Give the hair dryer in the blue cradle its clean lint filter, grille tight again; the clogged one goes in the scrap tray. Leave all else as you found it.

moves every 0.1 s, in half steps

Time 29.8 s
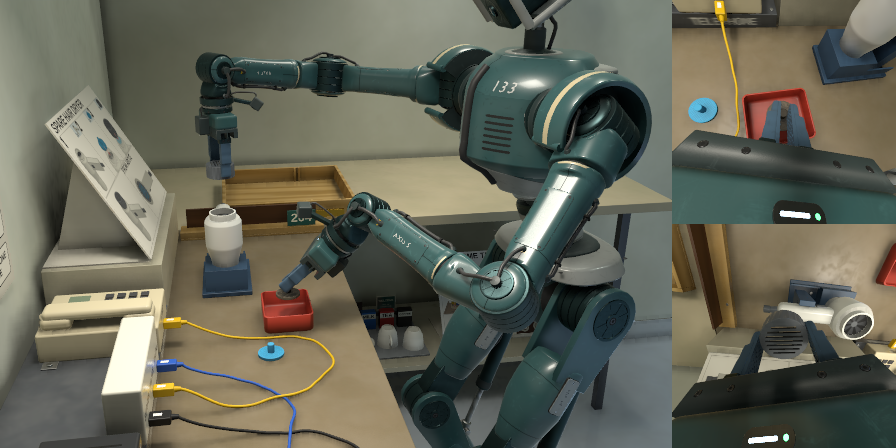C521 R437609612500600500549500413058e494565659 L476644543430571512518500598010e562618480

L499550504
L500544502
L500532502
L500524500
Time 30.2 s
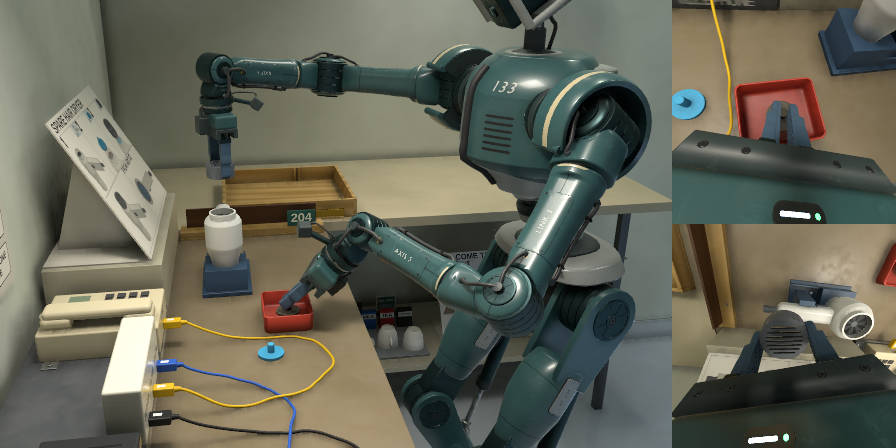C521 R437609612500600500549500413058e494565659 L475654543430571512518500598010e564620481

L500516500
L500510498
hold
hold
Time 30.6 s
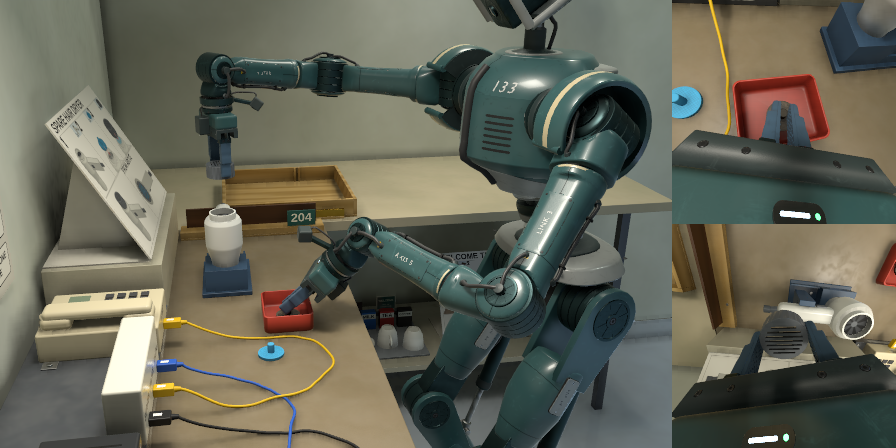C521 R437609612500600500549500413058e494565659 L475656543430570512518500598010e565621481

L500502500500500500511
hold
L500502500
hold
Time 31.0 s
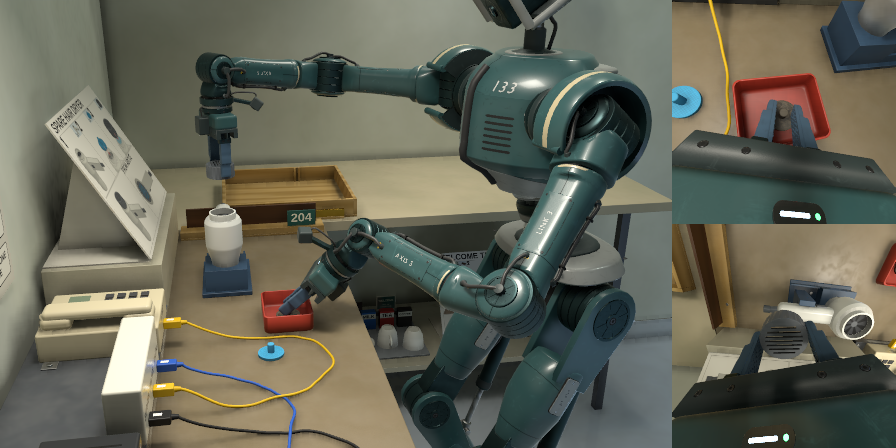C521 R437609612500600500549500413058e494565659 L475656543430570512518500598021e565621481

L500494500
L500484500
L500468498500498500500
L501452492
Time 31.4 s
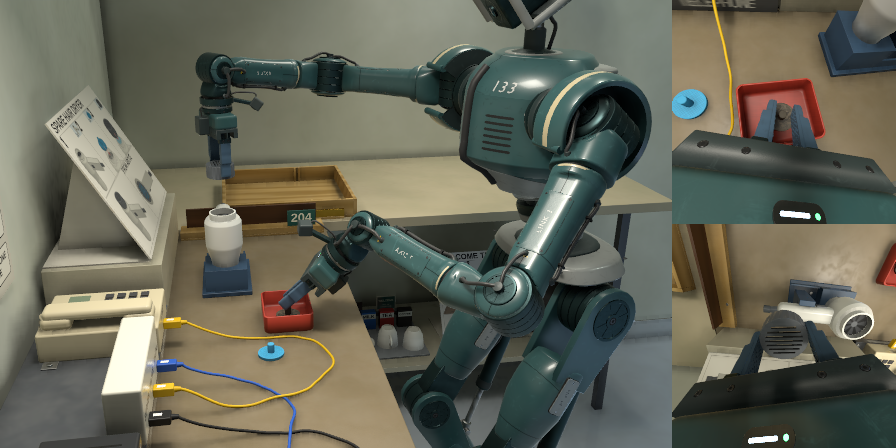C521 R437609612500600500549500413058e494565659 L476653543430571512517500599021e564620481

L504450476500494500500
L509464451500488500500e515490474
L516480426500484500500e533494463
L520496406500480498500e545492455
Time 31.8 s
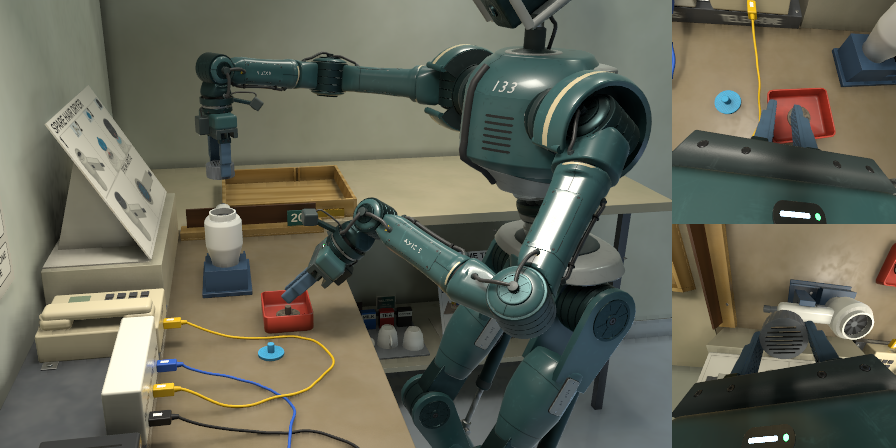C521 R437609612500600500549500413058e494565659 L478645533429570507510500600021e567617475

L521504398500478498500e550490452
L521504400500478500500
L518502416500480502500
L513502441500486500500
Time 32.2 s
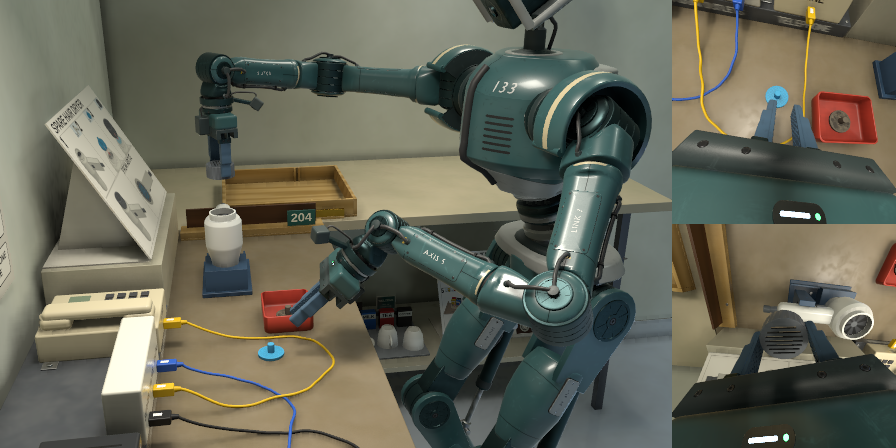C521 R437609611500600500549500413058e494565659 L483645511429570495493500600021e577615466

L506502467500492500500
hold
L500500498
L500500500
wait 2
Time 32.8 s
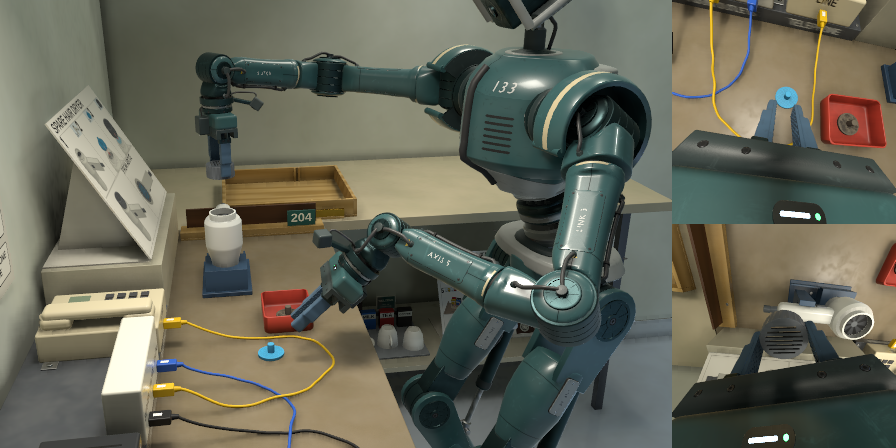C521 R437609612500600500549500413058e494565659 L483645508429571493490500600021e579614464

L492504500
L479508502
L463516503
L453522503
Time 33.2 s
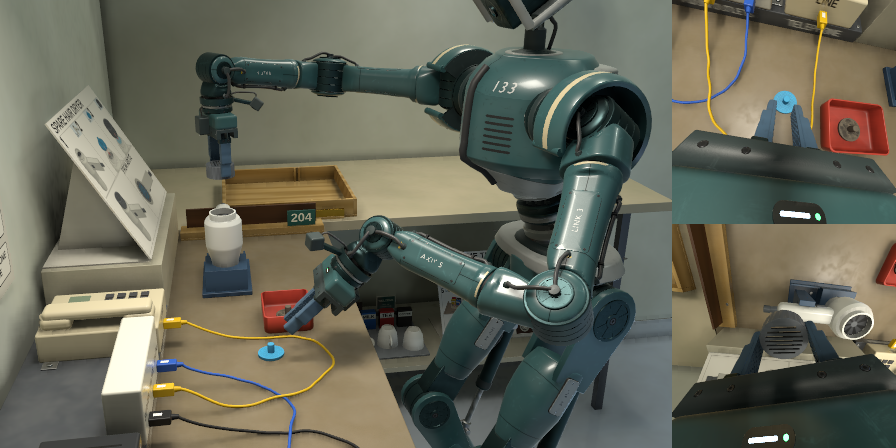C521 R437609612500600500549500413058e494565659 L479647509430571493490500600021e576615466

L454526506
L463530503
L477530502
L490528500
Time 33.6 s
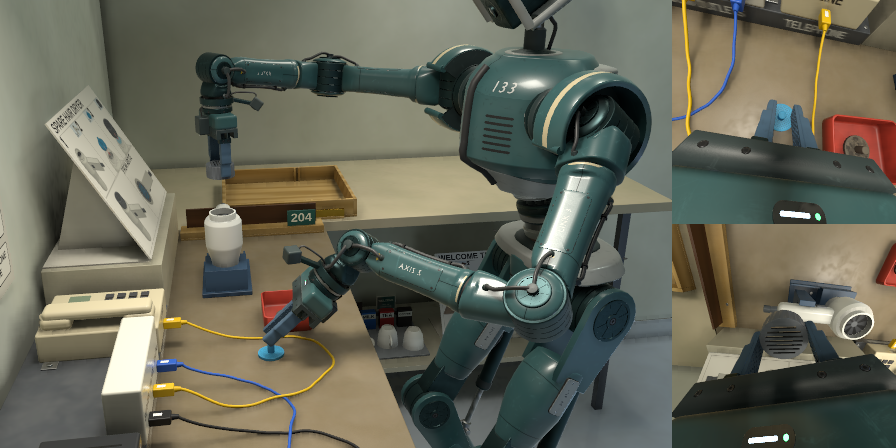C521 R437609612500600500549500413058e494565659 L471654509430571493491500600021e571616470

L498522500
L500514500
L500508500
hold
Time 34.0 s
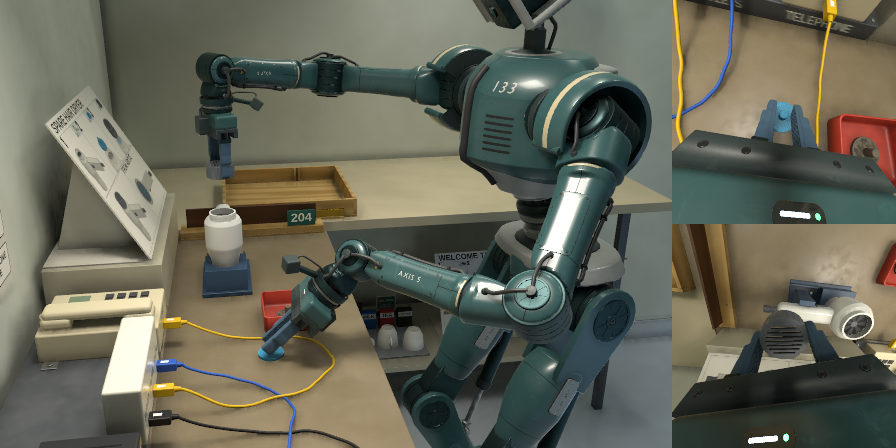C521 R437609612500600500549500413058e494565659 L470657509430571493490500600021e572617471

hold
hold
hold
L502500500500500500478
hold
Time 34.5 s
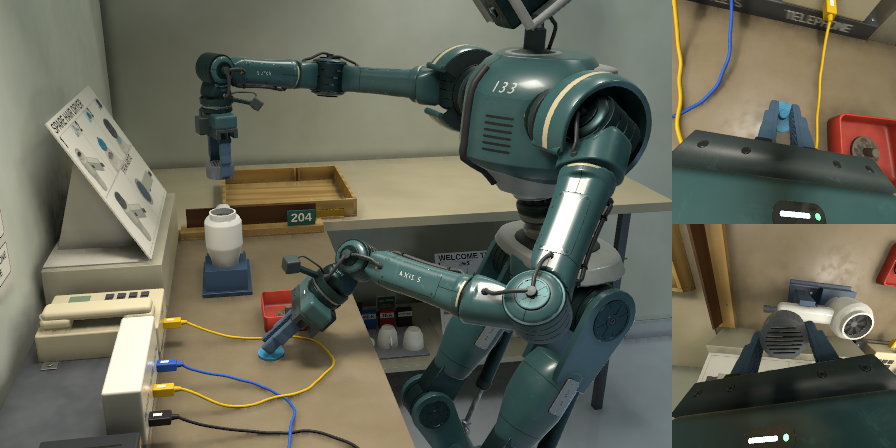C521 R437609612500600500549500413058e494565659 L471657510429571493490500600012e572617471

L500500500
hold
hold
hold
L500490500
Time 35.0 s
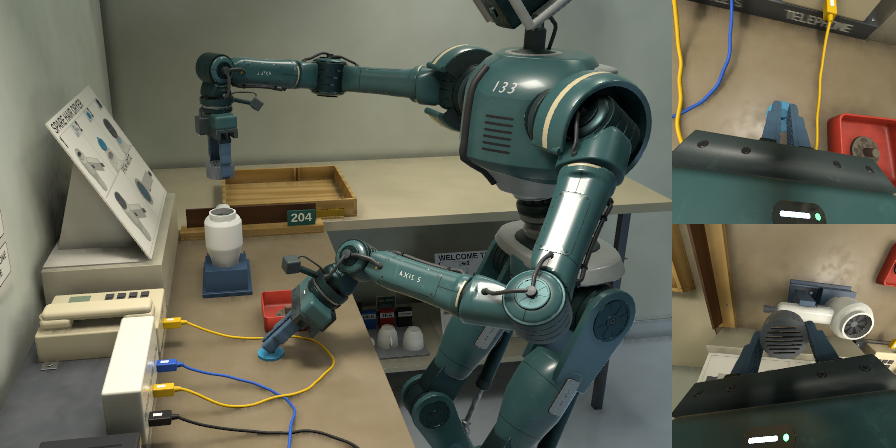C521 R437609612500600500549500413058e494565659 L471657509430571493490500600010e572617471

L500478500
L500458500
L499444506
L494438521500504500500
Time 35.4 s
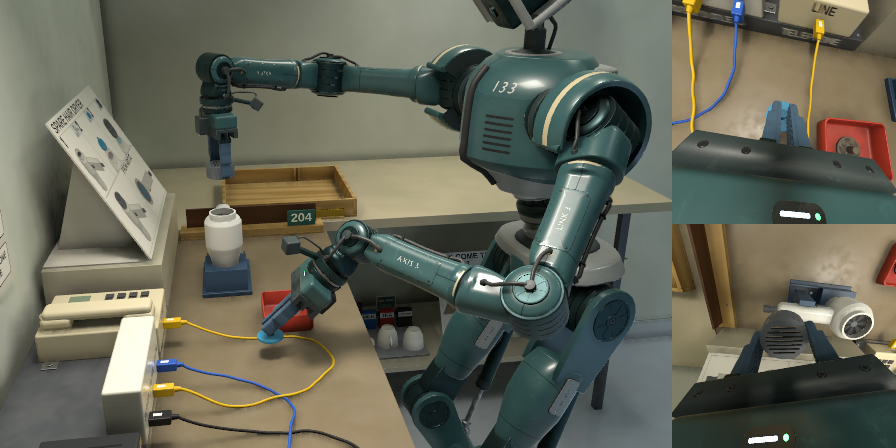C521 R437609612500600500549500413058e494565659 L471649510429571493491500600010e570615470

L488440541500508500500e469490513
L480444563500512500500
L477450581500516500500
L475452589498518500500
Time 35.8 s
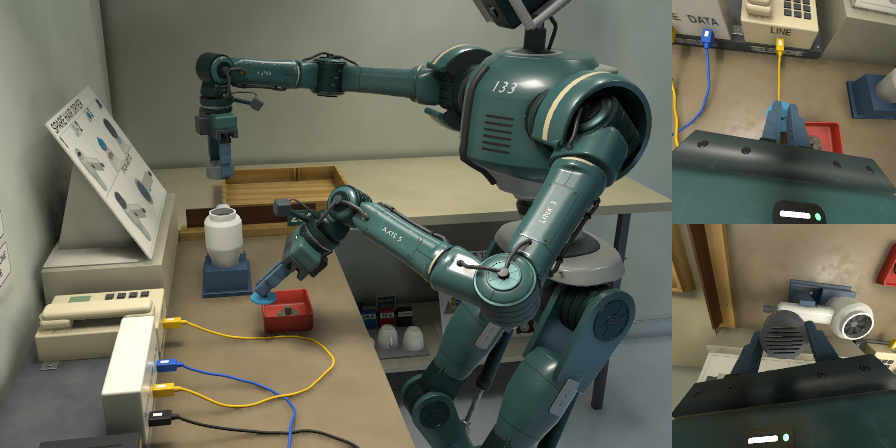C521 R437609612500600500549500413058e494565659 L466636525429571501501500600010e561612474

L475450591500518500500
L473450591500518500500
L475452591500518500500
L475452591500518500500e449478556
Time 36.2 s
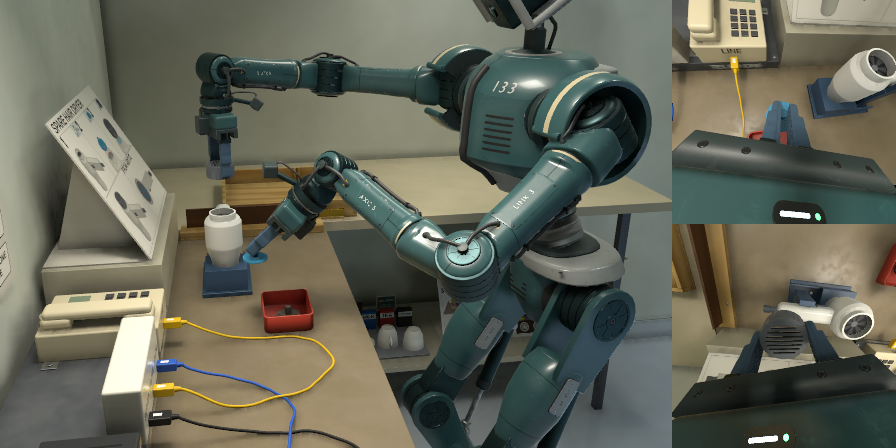C521 R437609612500600500549500413058e494565659 L460625545430571510514500599010e548607484

L475450591500518500500
L475450591500516500500
L475450589500516502500
L476452585500516502500
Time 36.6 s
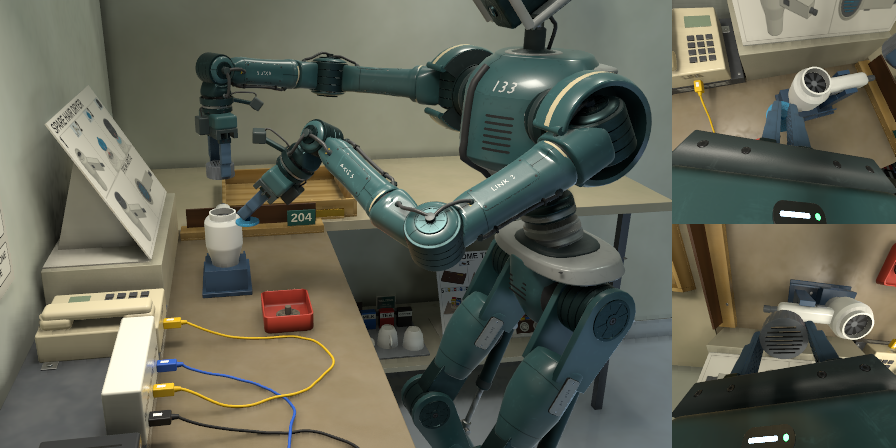C521 R437609612500600500549500413058e494565659 L455614564432571519527500596010e538601497

L477456581500516500500
L483468560500512500500
L491476539502508500500
L495488517
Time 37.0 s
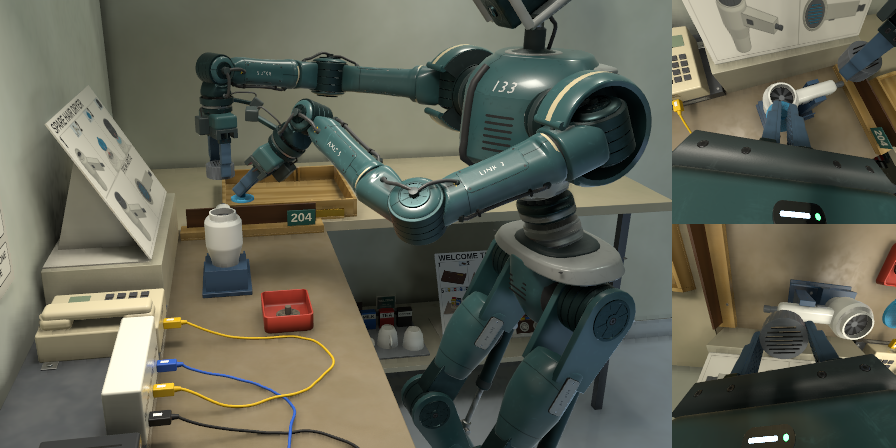C521 R437609612500600500549500413057e494565659 L452608576434571524534500594010e532594507

hold
hold
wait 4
L493504503
L483506505
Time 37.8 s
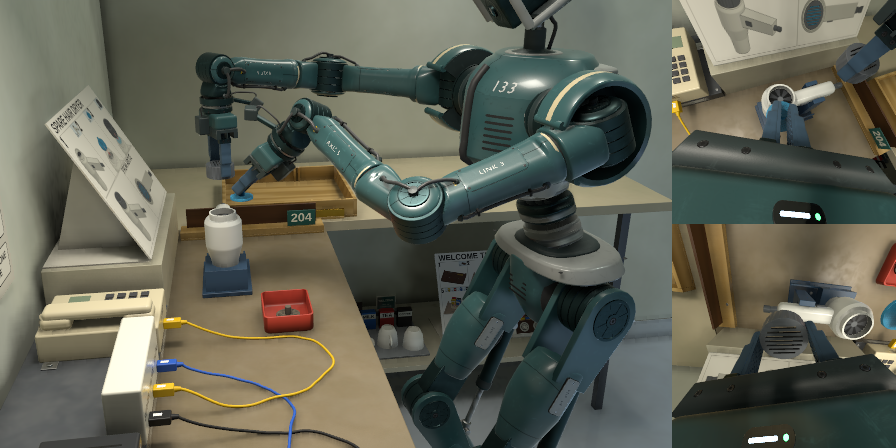C521 R437609612500600500549500413057e494565659 L451608576434571524534500594010e532594507

L468510510
L459514513
L461518511
L470520509
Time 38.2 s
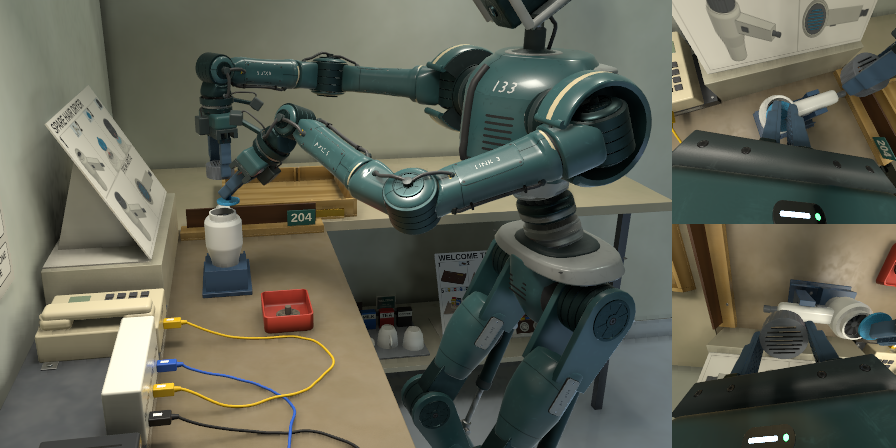C521 R437609612500600500549500413057e494565659 L443611578434571525534499594010e530592513

L483522505500500502500
L493524503
L500526500
L500522498
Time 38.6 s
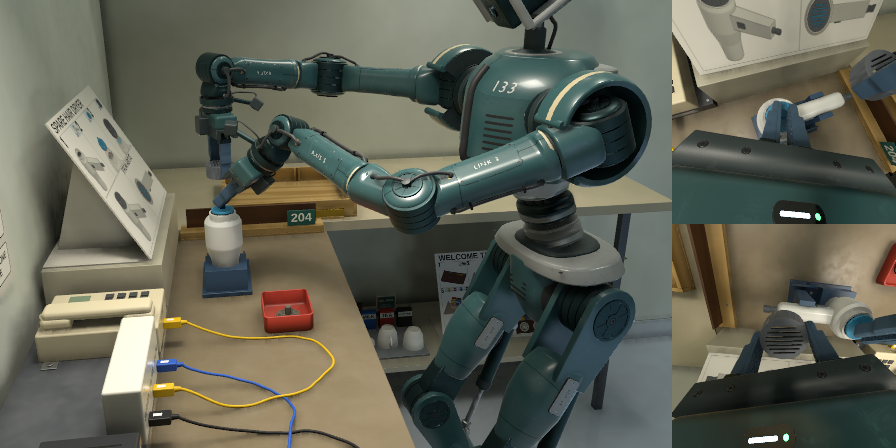C521 R437609612500600500549500413057e494565659 L441617579433570524534500594010e531593515

L500516500
L500512500
hold
hold
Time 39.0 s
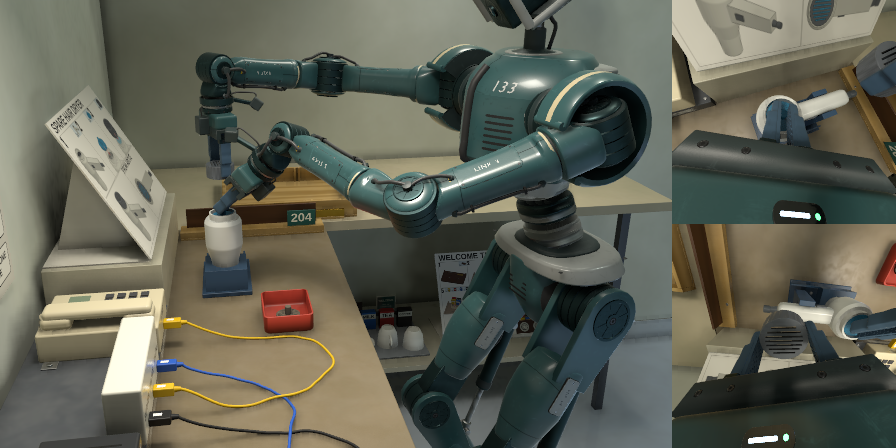C521 R437609612500600500549500413057e494565659 L441619579433570524534500594010e531594515

L500502500500500500511
hold
L500500500
hold
L500498500
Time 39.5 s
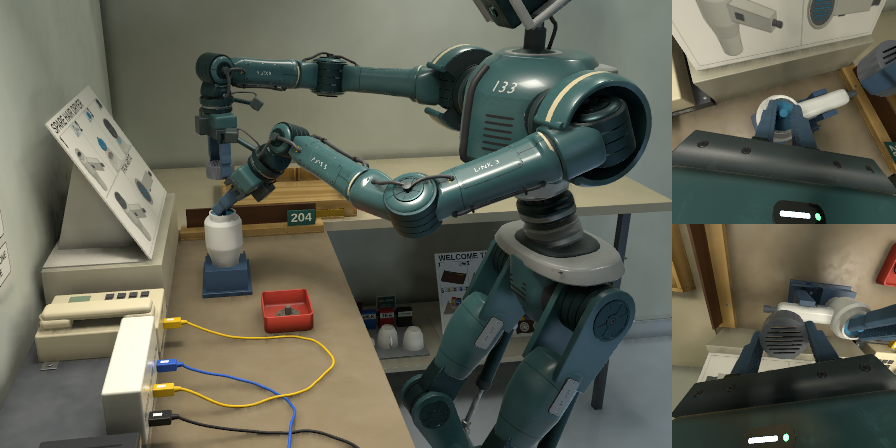C521 R437609612500600500549500413057e494565659 L441619579433570524534500594021e531594515

L500490500
R501500496 L502478498
R503500484500498500500 L511466496
R506502469500496500500 L524458492500500500539e501498484
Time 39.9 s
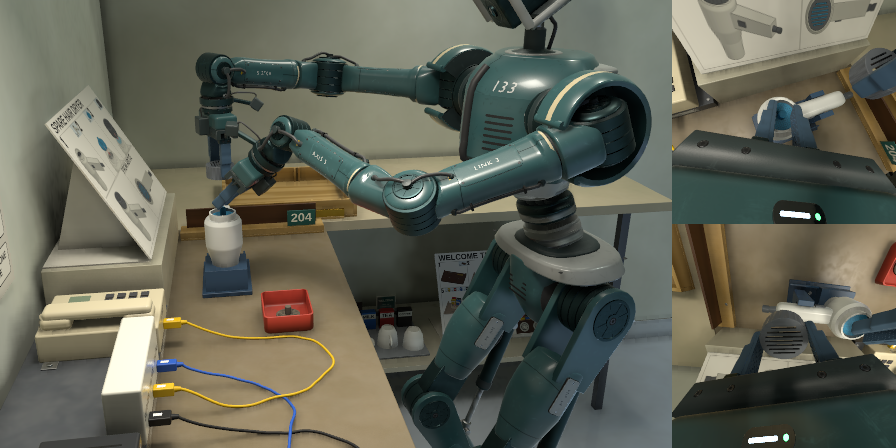C521 R437609610500600500549500413057e493565658 L442615579433570525534500594021e531593514

R511502443500492500500 L548464483
R515504421500488500500 L570476472
R518504406500484500500 L587482468500500498500
R516506403500484500500 L596486465
